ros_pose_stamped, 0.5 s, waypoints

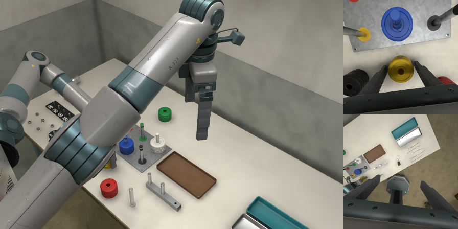R 630 24 643, 0 0 -100, 0 -100 0, 128. L 347 478 24, 0 1 -100, 62 -79 -1, 87. Camera 476 -579 1183, 12 75 -66, 99 -16 0
right_pose: {position: {x: 0.6303, y: 0.0243, z: 0.6432}, orientation: {x: 1.000, y: 0.000, z: -0.001, w: 0.001}}
right_gripper: {position: 0.1280}
left_pose: {position: {x: 0.3470, y: 0.4781, z: 0.0242}, orientation: {x: -0.945, y: -0.327, z: 0.001, w: 0.004}}
left_gripper: {position: 0.0874}

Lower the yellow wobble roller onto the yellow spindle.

right_pose: {position: {x: 0.6305, y: 0.0245, z: 0.6430}, orientation: {x: 1.000, y: 0.000, z: 0.000, w: 0.000}}
left_pose: {position: {x: 0.3466, y: 0.4785, z: 0.0227}, orientation: {x: -0.945, y: -0.327, z: 0.002, w: 0.003}}
left_gripper: {position: 0.0594}
